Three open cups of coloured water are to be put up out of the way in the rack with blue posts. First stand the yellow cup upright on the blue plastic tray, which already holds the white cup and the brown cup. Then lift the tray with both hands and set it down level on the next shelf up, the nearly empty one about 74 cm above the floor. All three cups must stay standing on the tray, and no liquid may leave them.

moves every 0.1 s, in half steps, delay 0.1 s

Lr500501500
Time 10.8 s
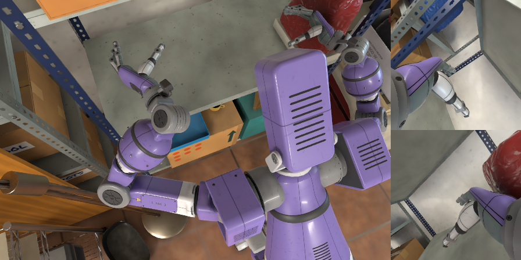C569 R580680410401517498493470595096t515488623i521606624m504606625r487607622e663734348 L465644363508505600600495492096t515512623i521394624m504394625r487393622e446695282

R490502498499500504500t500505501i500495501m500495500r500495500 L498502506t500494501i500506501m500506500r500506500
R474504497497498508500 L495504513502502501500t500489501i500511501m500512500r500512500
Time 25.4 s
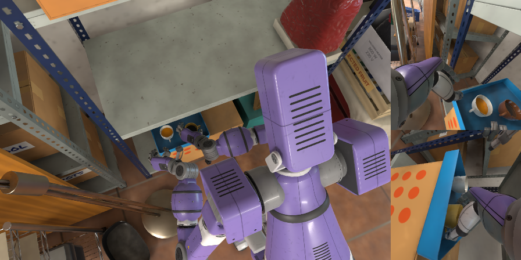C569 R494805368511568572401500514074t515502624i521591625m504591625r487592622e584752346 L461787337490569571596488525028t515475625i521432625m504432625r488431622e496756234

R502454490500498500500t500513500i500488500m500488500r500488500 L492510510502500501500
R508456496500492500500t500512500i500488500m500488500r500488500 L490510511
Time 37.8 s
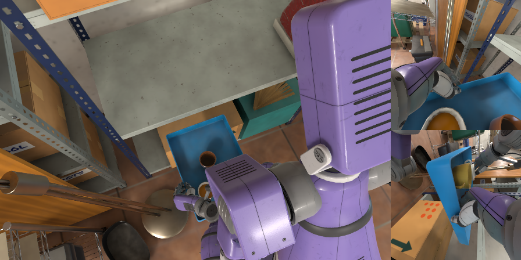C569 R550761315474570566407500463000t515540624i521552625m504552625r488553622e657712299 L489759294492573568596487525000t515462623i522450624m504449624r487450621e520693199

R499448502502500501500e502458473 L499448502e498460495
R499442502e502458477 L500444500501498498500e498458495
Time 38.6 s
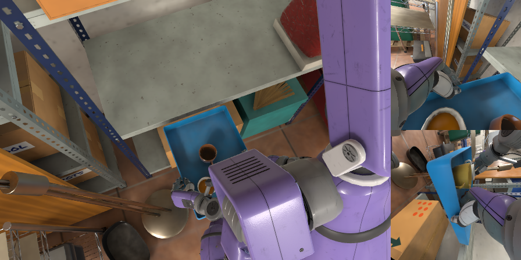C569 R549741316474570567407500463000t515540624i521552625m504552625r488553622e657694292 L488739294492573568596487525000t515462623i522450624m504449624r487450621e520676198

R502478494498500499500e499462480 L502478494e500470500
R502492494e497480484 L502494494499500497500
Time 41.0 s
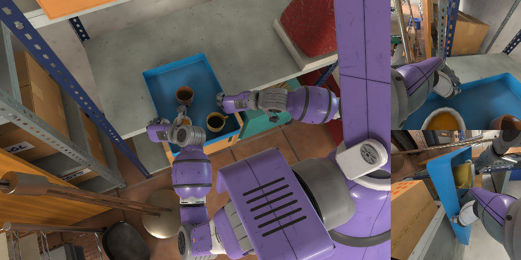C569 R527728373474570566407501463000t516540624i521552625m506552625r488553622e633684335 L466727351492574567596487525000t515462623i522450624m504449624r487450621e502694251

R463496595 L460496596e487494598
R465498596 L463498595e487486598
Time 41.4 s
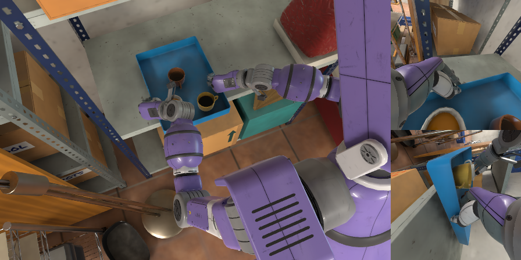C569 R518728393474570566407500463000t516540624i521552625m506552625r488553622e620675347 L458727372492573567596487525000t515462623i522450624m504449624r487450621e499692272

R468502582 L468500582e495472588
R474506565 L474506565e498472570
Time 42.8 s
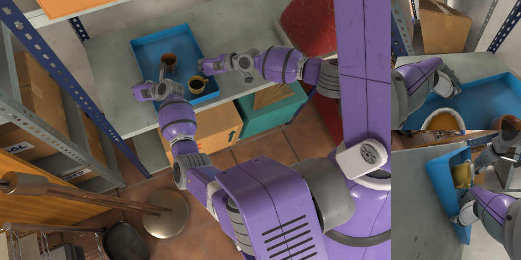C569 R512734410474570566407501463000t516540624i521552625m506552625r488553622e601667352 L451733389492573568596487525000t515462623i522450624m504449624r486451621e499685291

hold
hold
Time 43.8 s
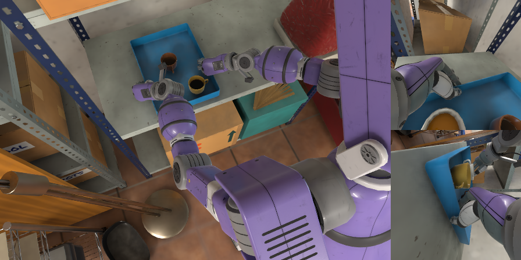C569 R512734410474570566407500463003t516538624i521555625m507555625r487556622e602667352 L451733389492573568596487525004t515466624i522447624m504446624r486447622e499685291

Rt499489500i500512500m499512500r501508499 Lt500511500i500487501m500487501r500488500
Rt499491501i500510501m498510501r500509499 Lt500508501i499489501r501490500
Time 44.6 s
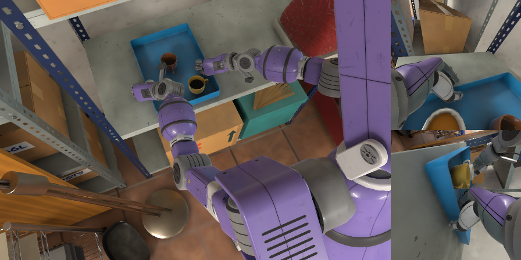C569 R512732410474570566407500464026t515527625i521567626m504567626r488568622e603666354 L452731388492573568596487525027t515474624i521433625m504433625r487432621e499685290

R505444481 L506440483
R511434470t500496500i500504500m500504500r500503500 L509432469t500506500i500494500m500494500r500494500
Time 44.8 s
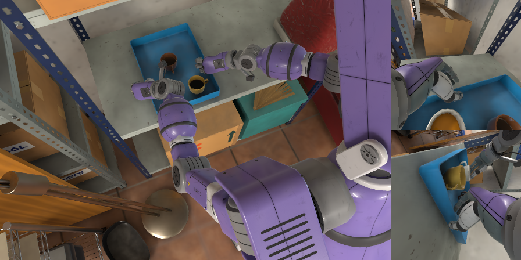C569 R513727408474570566407501463026t515527625i521567626m504567626r488568622e608663356 L452725387492573568596487525027t515474624i521433625m504433625r487432621e498686287

R517434453t500490500i500509500m500509500r500509500 L518434451t500511500i500488500m500488500r500488500e485514448
R526442435t500485500i500514500m500514500r500512500 L528444431t500516500i500484500m500484500r500487500
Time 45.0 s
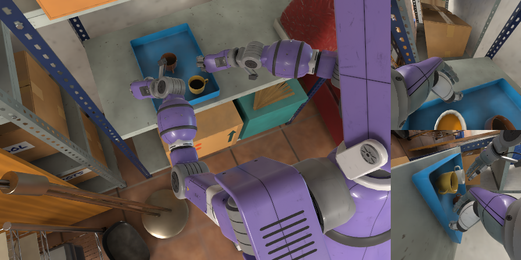C569 R514720404474571566407500463033t515523625i521571626m504571626r488571622e615664356 L454718382492573568596487526037t515479624i521427625m504427625r487427622e497688282

R532454418t500483500i500517500m500517500r500514500 L535456413t500518500i500482500m500483500r500485500
R536466409t500482500i500518500m500518500r500516500 L538468403t500518500i500482500m500483500r500483500
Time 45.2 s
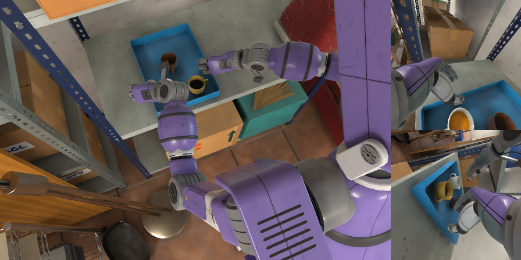C569 R518715395474570566407500463054t515513625i521581626m504581626r488580622e623667354 L457713373492573568596487525058t515489624i521416625m504416625r487418622e497690273

R538470403t500482500i500517500m500518500r500517500 L539470399t500518500i500482500m500482500r500484500e502516407
R537470405t500483499i500514500m500518500r500517500 L539472401t500516499i500487500m500483500r500481500e501508411
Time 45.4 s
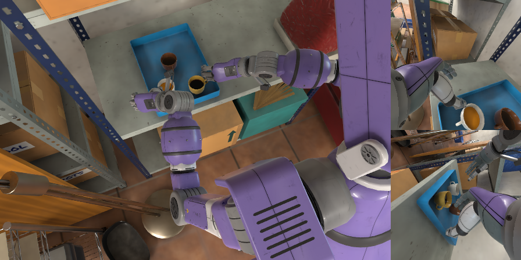C569 R522711385474570566407500464077t515501625i521593626m504593626r487591622e629670351 L462709362492573568596487525082t515501624i521404625m504405626r487407622e497692264

R536474409t500487498i500510499m500514499r500515500 L537474405t500511499e504504414
R529478421i500508498r500510500 L532478420i500495499e507502428
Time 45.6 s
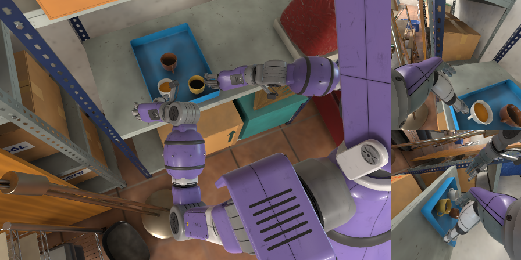C569 R526708375474570566407500464096t515491624i521602626m504604626r487602622e634673348 L466707352492573568596487525096t515510624i521397625m504395626r487395622e498693254

R521484444 L523484443i500497499e506500449
R511490464i500504499 L515490465e504498467
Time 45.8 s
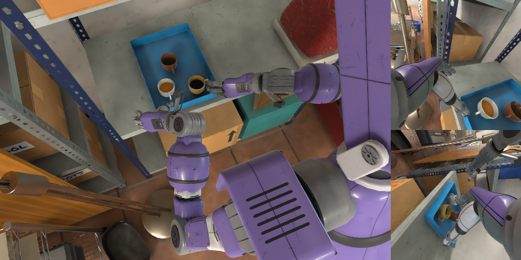C569 R528706369474570566407500464096t515489623i521604625m504606625r487606622e637674346 L468705345492573568596487525096t515512623i521395624m504394625r487394622e498693248

R506498485 L506496485
hold
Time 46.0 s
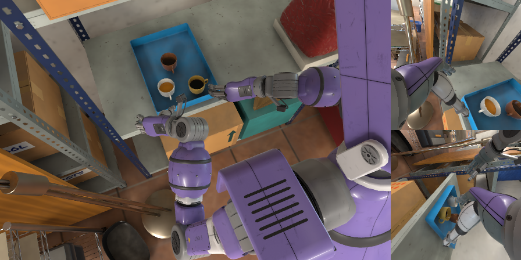C569 R529705367474570566407500464096t515488623i521605624m504607625r487607622e637674345 L469704343492573568596487525096t515512623i521394624m504394625r487394622e499693246

hold
hold
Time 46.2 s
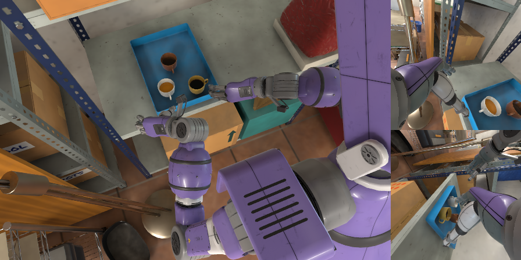C569 R529706367474571566407500463096t515488623i521606624m504607625r487607622e637674345 L469704343492573568596487525096t515512623i521394624m504394625r487394622e499693246

hold
hold
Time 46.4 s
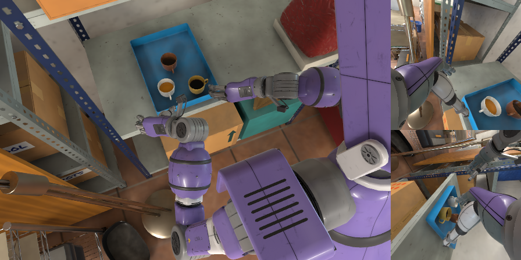C569 R529706367474571566407500463096t515488623i521606624m504607625r487607622e637674345 L469704343492573568596487525096t515512623i521394624m504394625r487394622e499693246

hold
hold
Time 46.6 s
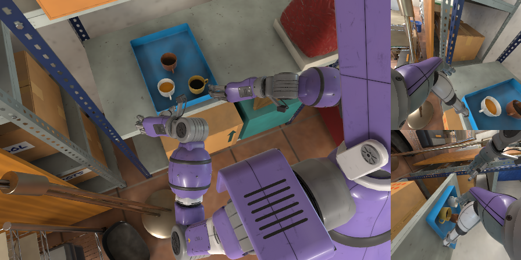C569 R529706367474571566407500463096t515488623i521606624m504607625r487607622e637674345 L469704343492573568596487525096t515512623i521394624m504394625r487394622e499693246

hold
hold
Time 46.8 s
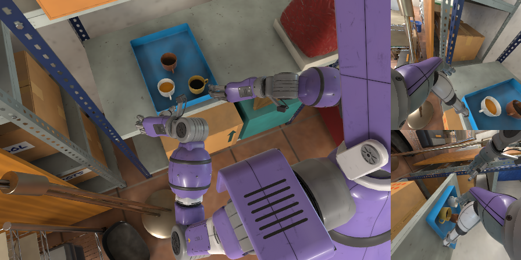C569 R529706367474571566407500463096t515488623i521606624m504607625r487607622e637674345 L469704343492573568596487525096t515512623i521394624m504394625r487394622e499693246

hold
hold
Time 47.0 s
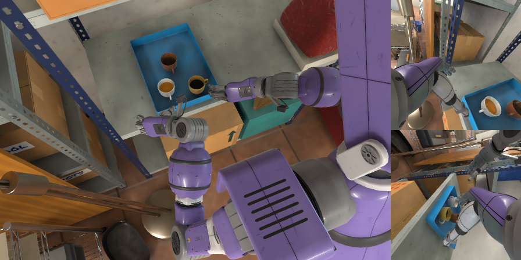C569 R529706367474571566407500463096t515488623i521606624m504607625r487607622e637674345 L469704343492573568596487525096t515512623i521394624m504394625r487394622e499693246

hold
hold
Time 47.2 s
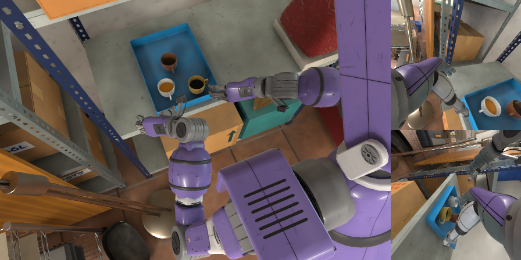C569 R529706367474571566407500463096t515488623i521606624m504607625r487607622e637674345 L469704343492573568596487525096t515512623i521394624m504394625r487394622e499693246

hold
hold
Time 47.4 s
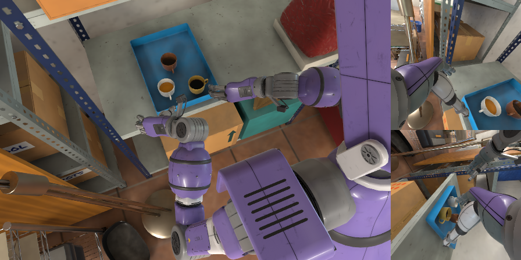C569 R529706367474571566407500463096t515488623i521606624m504607625r487607622e637674345 L469704343492573568596487525096t515512623i521394624m504394625r487394622e499693246

hold
hold
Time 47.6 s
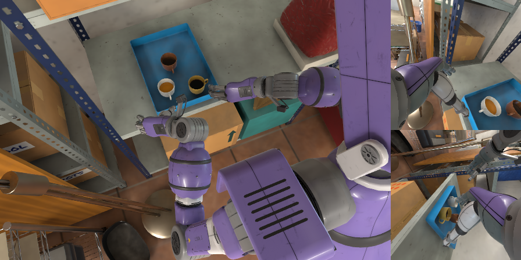C569 R529706367474571566407500463096t515488623i521606624m504607625r487607622e637674345 L469704343492573568596487525096t515512623i521394624m504394625r487394622e499693246

hold
hold
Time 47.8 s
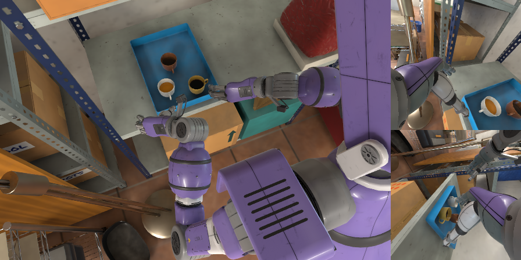C569 R529706367474571566407500463096t515488623i521606624m504607625r487607622e637674345 L469704343492573568596487525096t515512623i521394624m504394625r487394622e499693246

hold
hold
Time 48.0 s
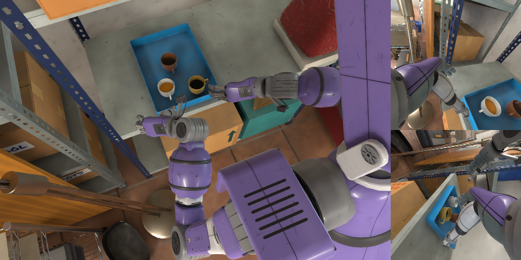C569 R529706367474571566407500463096t515488623i521606624m504607625r487607622e637674345 L469704343492573568596487525096t515512623i521394624m504394625r487394622e499693246

done
